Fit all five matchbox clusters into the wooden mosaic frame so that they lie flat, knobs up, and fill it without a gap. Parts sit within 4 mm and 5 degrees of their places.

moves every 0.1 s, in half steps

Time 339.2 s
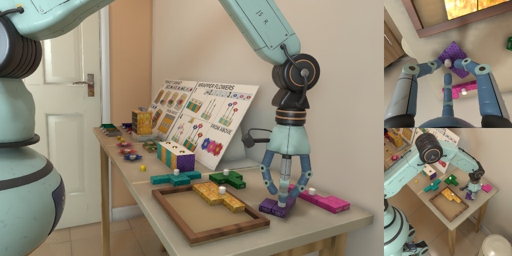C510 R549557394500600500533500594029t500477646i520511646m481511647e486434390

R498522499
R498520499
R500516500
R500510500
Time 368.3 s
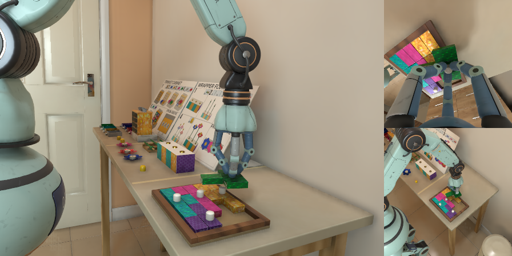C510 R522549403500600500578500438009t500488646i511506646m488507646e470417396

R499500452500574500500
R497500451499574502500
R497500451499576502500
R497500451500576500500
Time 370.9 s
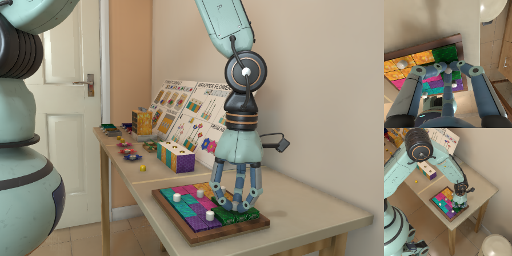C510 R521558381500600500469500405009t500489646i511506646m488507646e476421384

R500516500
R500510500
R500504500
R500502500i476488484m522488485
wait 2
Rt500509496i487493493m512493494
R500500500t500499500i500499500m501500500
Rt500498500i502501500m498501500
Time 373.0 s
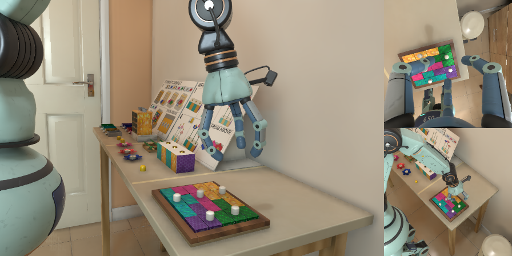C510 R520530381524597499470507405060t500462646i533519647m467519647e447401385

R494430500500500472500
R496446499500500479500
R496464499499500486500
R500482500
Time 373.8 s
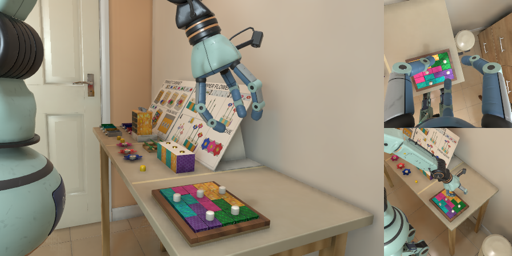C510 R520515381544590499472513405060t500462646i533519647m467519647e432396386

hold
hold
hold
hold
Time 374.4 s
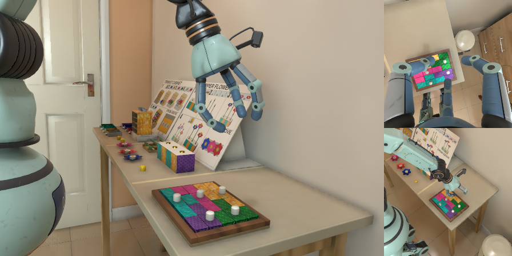C510 R519515381544590499472513405060t500462646i533519647m467519647e432396386

done
